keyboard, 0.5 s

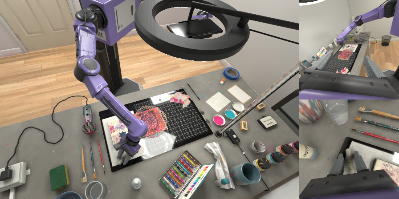R -90 796 175, -36 82 -45, -78 0 62, 34. L 243 466 789, -63 24 -73, -61 42 67, 94. Camera 821, 5 83 56, 100 -6 0

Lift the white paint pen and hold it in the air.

R> x34
